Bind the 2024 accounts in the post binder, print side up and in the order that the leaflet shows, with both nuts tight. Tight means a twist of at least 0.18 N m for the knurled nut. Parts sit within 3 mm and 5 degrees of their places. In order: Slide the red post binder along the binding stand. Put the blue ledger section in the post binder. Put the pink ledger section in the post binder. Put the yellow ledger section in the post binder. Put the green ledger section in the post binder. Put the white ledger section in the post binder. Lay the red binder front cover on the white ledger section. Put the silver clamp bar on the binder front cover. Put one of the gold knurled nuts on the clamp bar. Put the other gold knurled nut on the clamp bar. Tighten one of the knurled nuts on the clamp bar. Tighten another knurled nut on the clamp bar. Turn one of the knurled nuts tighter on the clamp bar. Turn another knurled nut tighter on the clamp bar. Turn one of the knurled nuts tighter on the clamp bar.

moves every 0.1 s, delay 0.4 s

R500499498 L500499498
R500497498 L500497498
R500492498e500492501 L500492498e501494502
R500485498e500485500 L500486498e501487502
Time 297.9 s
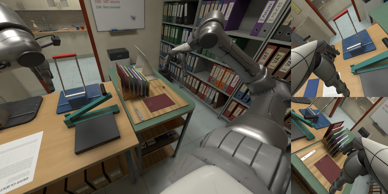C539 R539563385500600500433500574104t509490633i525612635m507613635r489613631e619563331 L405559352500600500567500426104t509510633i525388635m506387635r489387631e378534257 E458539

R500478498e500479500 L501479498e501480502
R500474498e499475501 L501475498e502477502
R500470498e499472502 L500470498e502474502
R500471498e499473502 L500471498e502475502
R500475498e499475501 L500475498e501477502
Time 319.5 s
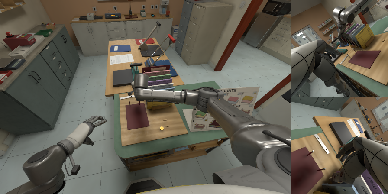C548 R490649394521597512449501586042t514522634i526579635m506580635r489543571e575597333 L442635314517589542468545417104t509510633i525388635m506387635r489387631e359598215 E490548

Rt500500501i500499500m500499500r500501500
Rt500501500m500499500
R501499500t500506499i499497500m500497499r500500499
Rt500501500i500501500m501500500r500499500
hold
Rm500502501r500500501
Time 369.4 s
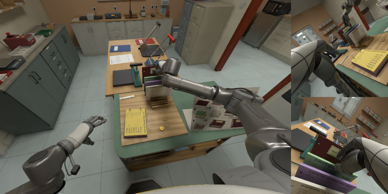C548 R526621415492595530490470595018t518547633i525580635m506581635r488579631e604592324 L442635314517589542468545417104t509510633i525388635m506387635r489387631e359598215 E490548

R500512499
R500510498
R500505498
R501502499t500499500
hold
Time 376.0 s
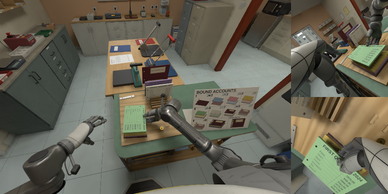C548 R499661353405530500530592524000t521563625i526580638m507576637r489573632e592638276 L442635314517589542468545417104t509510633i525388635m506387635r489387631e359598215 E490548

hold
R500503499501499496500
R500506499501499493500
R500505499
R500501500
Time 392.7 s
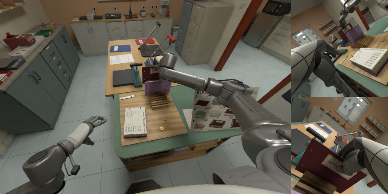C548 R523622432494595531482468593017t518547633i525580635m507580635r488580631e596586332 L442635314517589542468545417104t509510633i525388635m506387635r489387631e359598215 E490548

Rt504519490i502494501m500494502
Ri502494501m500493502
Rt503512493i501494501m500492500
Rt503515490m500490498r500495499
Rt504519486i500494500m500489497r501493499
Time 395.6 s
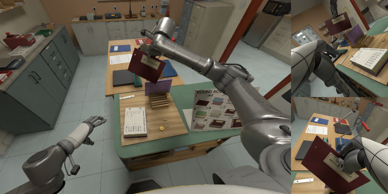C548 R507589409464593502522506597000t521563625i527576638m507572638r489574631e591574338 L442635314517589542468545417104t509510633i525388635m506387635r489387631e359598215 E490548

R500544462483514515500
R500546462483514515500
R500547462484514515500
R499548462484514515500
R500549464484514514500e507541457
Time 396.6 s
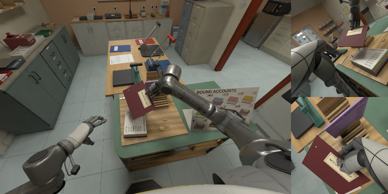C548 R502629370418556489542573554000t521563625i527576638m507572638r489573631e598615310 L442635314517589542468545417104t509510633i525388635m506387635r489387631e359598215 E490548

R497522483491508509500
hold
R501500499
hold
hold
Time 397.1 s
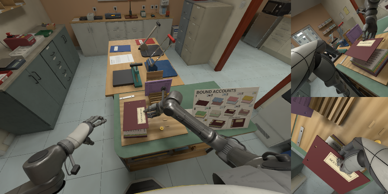C548 R499652355405531499530593522000t521563625i527577638m507572638r489573631e597633284 L442635314517589542468545417104t509510633i525388635m506387635r489387631e358598215 E490548

hold
R500508499501499499500
R499516500501498499500
R500515500
R501509500
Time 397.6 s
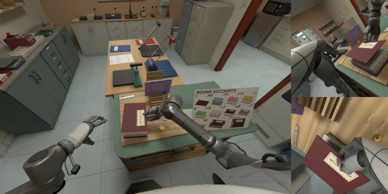C548 R499654353404528501528594518000t521563625i527577638m507573638r489573631e597634281 L442635314517589542468545417104t509510633i525388635m506387635r489387631e359598215 E490548

R501506499
R501505499
R501506499
R501506499
hold
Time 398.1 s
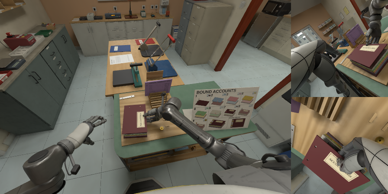C548 R499660353404529499528594519000t521563625i527577638m507573638r489573631e596635281 L442635314517589542468545417104t509510633i525388635m506387635r489387631e359598215 E490548

Rm500493497r500504501
Ri499489498r499506501
Rr499508501
R500504498501500500500r499509501
R500501498504500498500r499511501
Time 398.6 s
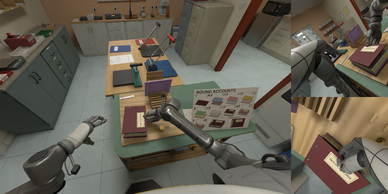C548 R499662354404529499528594520000t521563625i527577638m507570638r489571631e595635281 L442635314517589542468545417104t509510633i525388635m506387635r489387631e358598216 E490548

R500500498507499497500
R500501498506499498500
R500503498504500499500r501500501
Rr501496501
Rr501495501
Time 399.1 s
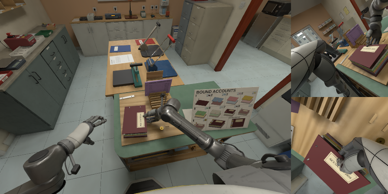C548 R498662354405532500531592523000t521563625i527577638m507572638r488572631e595636281 L442635314517589542468545417104t509510633i525388635m506387635r489387631e359598216 E490548

R500502499501500501500
hold
Rr500501500
Rt499496503i497506499m500508500r499507499
Rt495474511i496506499
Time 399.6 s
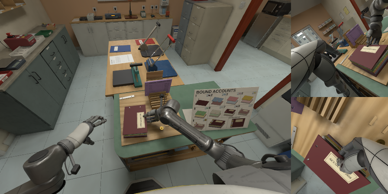C548 R498662354406535501534590528000t521563625i527577638m507571637r489571632e595636280 L442635314516589542468545417104t509510633i525388635m506387635r489387631e358598216 E490548

Rt494468511i496506499m500508499r499507499
R500503499t494469508i499506499m500509500r500509500
Rt499497501i501502499m501511502r500511501
Rt502512497i502498499m501514503r500513502
Rt503517496i502495499r500513502
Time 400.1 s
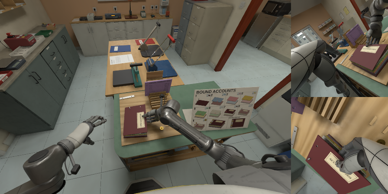C548 R498662354406534502533590528011t519549632i524582637m507572636r489573630e595636279 L442635314517589542468545417104t509510633i525388635m506387635r489387631e358598216 E490548

Rt502511496i501496499m501514503r500513502
Rt501506498m501514503r499513502
Rr499513502
Rt500502499m501514502r498513501
Rm501514502r498514501
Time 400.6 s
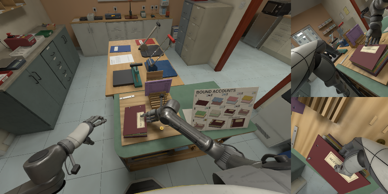C548 R498661354406534502533590528016t518545633i525581636m507575636r489577630e595636280 L442635315517589542468545417104t509510633i525388635m506387635r489387631e358598216 E490548

Ri500498500
R502506499500500499500r498513501
R504507499500500494500i499497500
R508507500501500488500m501512502r499513501
R515506500501500487500m500512501
R519502500501500489500i500500499m499510500r500512501
R520489500501500493500i501501499m498508500r501509501
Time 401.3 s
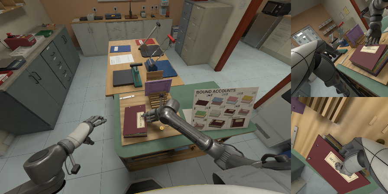C548 R498661354407536502535589528012t519550631i525580636m508577638r488578631e595636281 L442635315517589542468545417104t509510633i525388635m506387635r489387631e359598216 E490548

R517475500i502502500m498502500r501494500e514489509
R511479499t500498501i501502500m500494499r501490500
R504492498500499500500t499497502m500493498r500491499
hold
Ri499499500m500498498
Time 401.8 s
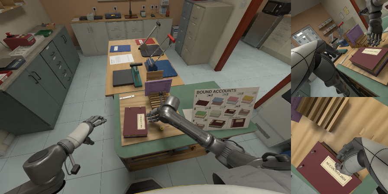C548 R506660354415553502551581529017t519550631i525579635m507587638r488590632e597633284 L442635314517589542468545417104t509510633i525388635m506387635r489387631e358598215 E490548

hold
R501499499
Rt500498501i500502501
Rt498487503i499510502m499491496r500494498
Rt494467504i495521502m499476478r499477486
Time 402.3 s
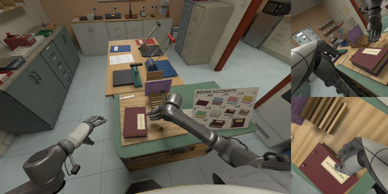C548 R508656354415553502551581529017t518547633i525580635m507580636r489580631e600631286 L442635314517589542468545417104t509510633i525388635m506387635r489387631e359598215 E490548

Rt492453501i494523500m500469458r500465464
Rt493457497i494520498m501479453r501472448
Ri496512497m500492473r501489460
Rm501498491r501499482
Rm500500496r500500494
Rr500500496
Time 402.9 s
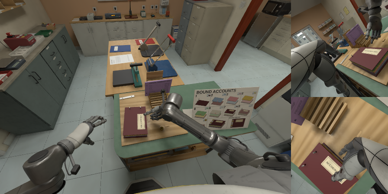C548 R508656354415553502551581529053t511508637i519604637m506550602r488548604e600631286 L442635314517589542468545417104t509510633i525388635m506387635r489387631e359598215 E490548

R497498503502497498500t501504500i500496501
R491494509507490495500t501508500i499493501
R487492514510485493500t502510501i500490501
R485492516511484492500t502510500i500490500
R483493517511484492500t502511499i500490500
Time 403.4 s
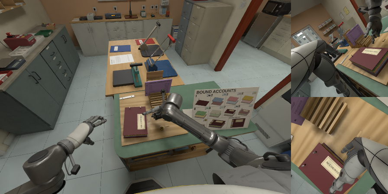C548 R508656354415553502551581529073t509490633i517612634m506547581r489543573e600631286 L442635314517589542468545417104t509510633i525388635m506387635r489387631e359598215 E490548

R482493518511484492500t502511495i500490496
R481493520511484493500t502510492i500490493
R480494522512484493500t502509490i500490490
R479497524512484492500t502509493i500491492
R477498526512484492500t502510496i501491495
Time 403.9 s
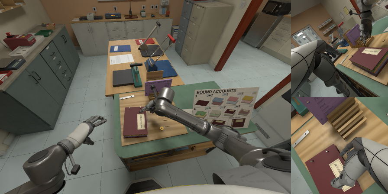C548 R500654361425565490549566557048t512507633i516596635m506547581r489544572e596626298 L442635314516589542468545417104t509510633i525388635m506387635r489387631e359598215 E490548

R477500528511484493500t501508499i501491498e479482528
R476501529511484493500i500497500e477481527
R476504530512484492500i500496500e474483524
R476506531512484492500t498493503e471485521
R476509532512485493500t499501501i502489497m500500497r500500498e470486518
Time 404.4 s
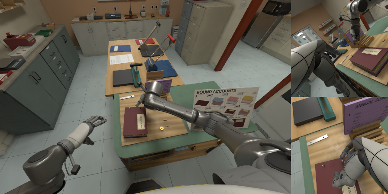C548 R489653374439578484536545581024t515523622i517579624m506547581r489544572e587618313 L442635314516589542468545417104t509510633i525388635m506387635r489387631e359598215 E490548

R476512533512485493500t500503499i500499500m500500499r500500499
R477515532512484493500t501510497i500496499
R478517531512484493500t500502498i499505501m500500502r500500501
R479521530512485493500
R481523529512485493500
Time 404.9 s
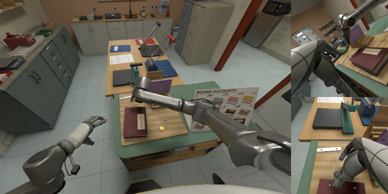C548 R476657391456589485514524596019t515523624i518570622m506547579r489544571e573609325 L442635314516589542468545417104t509510633i525388635m506387635r489387631e359598215 E490548

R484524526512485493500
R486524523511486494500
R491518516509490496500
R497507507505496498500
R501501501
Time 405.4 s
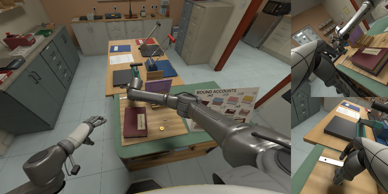C548 R466667406471595491489506599017t516527622i517574623m507547580r489544571e553603331 L442635314516589542468545417104t509510633i525388635m506387635r489387631e359598215 E490548

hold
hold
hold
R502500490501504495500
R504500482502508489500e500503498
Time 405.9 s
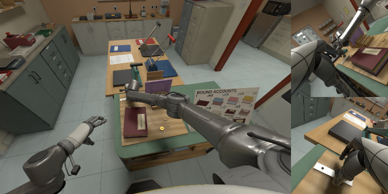C548 R462674415479598498475496597018t516527622i517575623m507547580r489544571e540602330 L442635314517589542468545417104t509510633i525388635m506387635r489387631e359598215 E490548

R506499479503510486500
R506498481503510487500
R503499488502507492500
R501499495
hold
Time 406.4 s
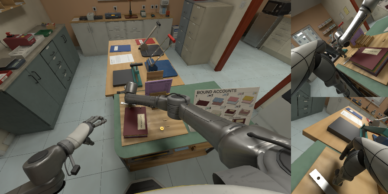C548 R463675411486599501480496598018t516527622i517575623m507547580r489544571e541603329 L442635314517589542468545417104t509510633i525388635m506387635r489387631e359598215 E490548

hold
hold
hold
R502498498
hold
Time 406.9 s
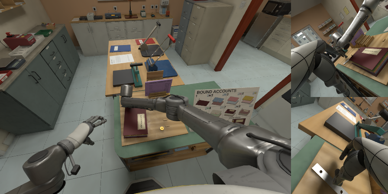C548 R465675407499600505489495599018t516527622i517575623m507547580r489544571e539604328 L442635314517589542468545417104t509510633i525388635m506387635r489387631e359598215 E490548

hold
hold
R504499489500507499500
R506499480500513499500
R507499475500516500500
R507498477500516500500
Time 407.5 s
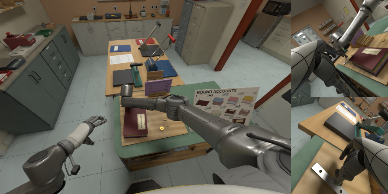C548 R465674407499600505489495599018t516527622i517575623m507547580r489544571e540604328 L442635314517589542468545417104t509510633i525388635m506387635r489387631e359598215 E490548

R505498485500511499500
hold
R501500498
hold
hold
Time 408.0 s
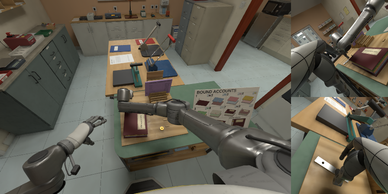C548 R467674398500600505510495599018t516527622i517575623m507547580r489544571e541608325 L442635314517589542468545417104t509510633i525388635m506387635r489387631e359598215 E490548

hold
R501505499
R501512499
R501515499
R501512499
R501509499
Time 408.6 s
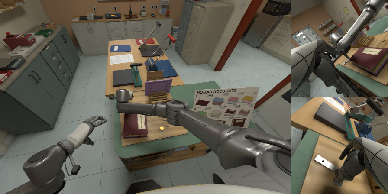C548 R468674397501600505514495599018t516527622i517575623m507547580r489544571e540609324 L442635314517589542468545417104t509510633i525388635m506387635r489387631e359598215 E490548

R501506499
R501505499e496498500
R501504499e496498500
R501502499
Rt500501501
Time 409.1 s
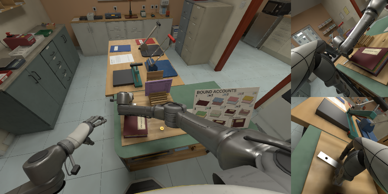C548 R468681397501600505514495599018t516527622i517575623m507547580r489544571e538610322 L442635314517589542468545417104t509510633i525388635m506387635r489387631e359598215 E490548

hold
hold
Rt500502501i500497500
Rt501504501i501496501
R502501499500500500500i501496501
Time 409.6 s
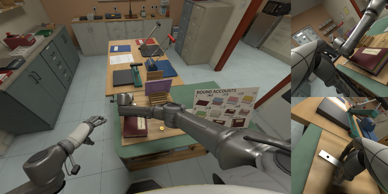C548 R467683397501600505514495599017t516527621i517575623m507547580r489544571e536610323 L442635314517589542468545417104t509510633i525388635m506387635r489387631e359598215 E490548

Ri501495500
Rt501505500i500494499
Rt501505500
Ri500495500
R501502500500500500500t501505500i500501500
hold
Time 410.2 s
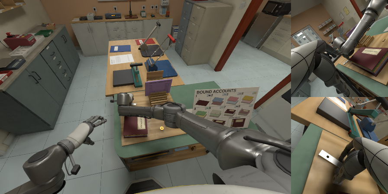C548 R467682397501600504514495599013t516529622i518570624m507547580r489544571e537610323 L442635314517589542468545417104t509510633i525388635m506387635r489387631e359598216 E490548

Rt500504499i501496498
Rt501512497i502487495m500500497r500500497
Rt502520493i504480490
Rt502521493i504481490m500500496r500500497
Rt502521493m500500497r500500497
R502500499t502521493i500482490m500500497r500500497
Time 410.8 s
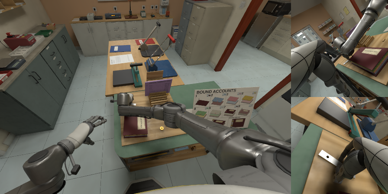C548 R467682397501600504513496599009t517532622i518567623m507547580r489544571e537610323 L442635314517589542468545417104t509510633i525388635m506387635r489387631e359598216 E490548

Rt502521492m500500497r500500497
Rt502521492m500500497r500501497
R502499499t502521492m500500497r500501497
R502495499t502521492m500500497r500501497
R502491499t502521492m500500497r500501497
